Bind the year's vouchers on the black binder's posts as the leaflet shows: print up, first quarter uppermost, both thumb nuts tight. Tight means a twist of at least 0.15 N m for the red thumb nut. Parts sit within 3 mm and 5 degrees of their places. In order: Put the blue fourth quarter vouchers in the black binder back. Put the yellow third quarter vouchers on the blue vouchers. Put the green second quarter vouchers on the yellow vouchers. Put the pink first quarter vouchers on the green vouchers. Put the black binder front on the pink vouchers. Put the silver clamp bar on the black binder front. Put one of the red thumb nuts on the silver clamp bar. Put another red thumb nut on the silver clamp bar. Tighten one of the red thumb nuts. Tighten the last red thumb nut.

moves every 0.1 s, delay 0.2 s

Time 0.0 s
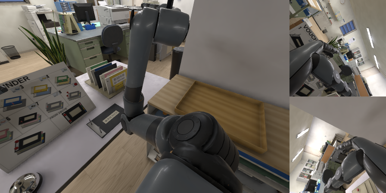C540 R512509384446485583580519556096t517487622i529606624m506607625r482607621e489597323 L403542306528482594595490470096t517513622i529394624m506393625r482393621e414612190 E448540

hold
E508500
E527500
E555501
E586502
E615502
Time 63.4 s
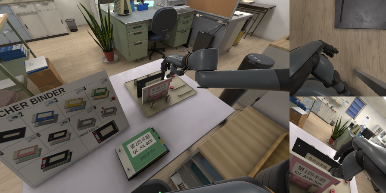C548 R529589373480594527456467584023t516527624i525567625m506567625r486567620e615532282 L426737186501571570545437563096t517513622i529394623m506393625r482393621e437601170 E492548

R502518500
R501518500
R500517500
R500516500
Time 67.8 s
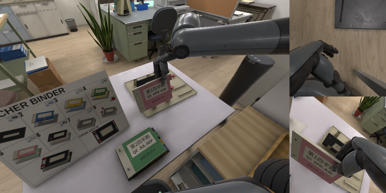C548 R518585350510595471452530583003t517537624i524557624m506555625r487554620e600518294 L425737186500571570545437563096t517513622i529394623m506393625r482393621e437601170 E492548

R480521465476499486500
R480523464476499486500
R480525464476499487500
R480527463476499487500
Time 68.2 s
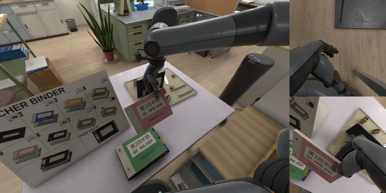C548 R510592333530575440461566564003t517537624i524557624m506555625r487554620e584517306 L426736186500571570545437563096t517513622i529394623m506393625r482393621e437601169 E492548

R481530463476499487500e456526521
R482529466479499488500e458526516
R489518479487499493500
R496506493
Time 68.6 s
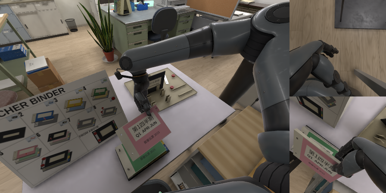C548 R502603316543541419477591534003t517537624i524557624m506555624r487553620e565526316 L425737186500571570545437563096t517513622i529394623m506393625r482393621e437601170 E492548

Rt503530486m500494497
hold
R501501500499501500500
R501506499494503497500
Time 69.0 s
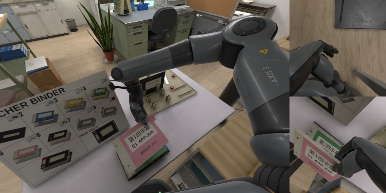C548 R499608310546528416482596523003t517537624i524557624m506555624r487553620e558531318 L425737186500571570545437563096t517513622i529394623m506393625r482393621e437601170 E492548

R502511499490505494500
R502514499489505493500
R502514499491504494500
R501512498494503497500
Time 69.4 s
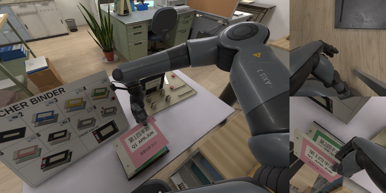C548 R499610310543520412488598516003t517537624i524557624m506555624r487553620e557535319 L426737186500571570545437563096t517513622i529394623m506393625r482393621e437601170 E492548

R501509499
R501505500499500500500
hold
hold
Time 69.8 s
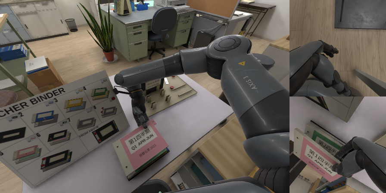C548 R500615309540509409494600507003t517537624i524557624m506555624r487553620e554541320 L426737186500571570545437563096t517513622i529394623m506393625r482393621e437601170 E492548

hold
R500502499t502529486i499484493m500494498
R499504499500500499500
R499505499
R500505500
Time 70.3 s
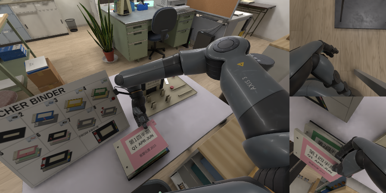C548 R500616309540509409494600507003t517537624i524557624m506555624r487553620e554542320 L426737186500571570545437563096t517513622i529394623m506393625r482393621e437601170 E492548

R501507500498500500500
R501507500497500500500
R500505500
hold
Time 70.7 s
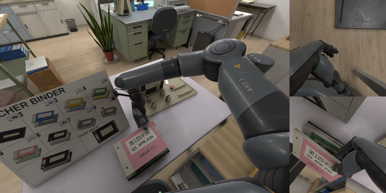C548 R500618309541508409495600506003t517537623i524557624m506556625r487554620e553544320 L426737186500571570545437563096t517513622i529394623m506393625r482393621e437601170 E492548

hold
R500496500
R500493500
R500491500
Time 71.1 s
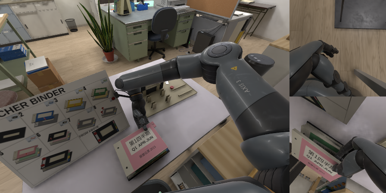C548 R500620309541506409495600505003t516537623i524557624m506556625r487554620e552545321 L426737186500571570545437563096t517513622i529394623m506393625r482393621e437601170 E492548

R500491500
R500491500
R500492500e500492499
hold
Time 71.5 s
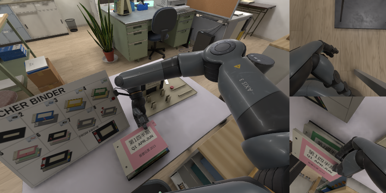C548 R500616309540506409495600505003t517537623i524557624m506556625r487554620e553544320 L426737186500571570545437563096t517513622i529394623m506393625r482393621e437601170 E492548

R500498500
hold
hold
R500500500502499499500
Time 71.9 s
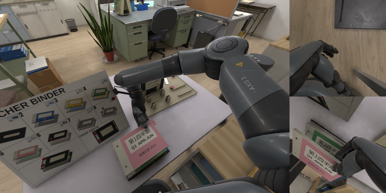C548 R500615309541506409495600505003t517537623i524557624m506556625r487554620e553542320 L426737186500571570545437563096t517513622i529394623m506393625r482393621e437601170 E492548

R500500499504499498500
R500502499503499498500
R500505500
hold
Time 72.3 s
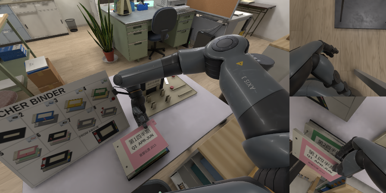C548 R500615309541509409497600508003t517537623i524557624m506556625r487554620e553541320 L426737186500571570545437563096t517513622i529394623m506393625r482393621e437601170 E492548

hold
hold
R500500499
hold
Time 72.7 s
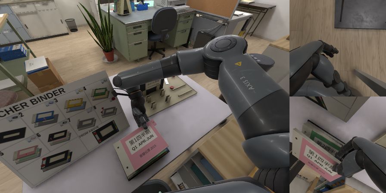C548 R500616309542509410497600509003t517537623i524557624m506556625r487554620e552541320 L426737186500571570545437563096t517513622i529394623m506393625r482393621e437601170 E492548

hold
R500500499
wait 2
R500500500
hold
R500501500
R500502500
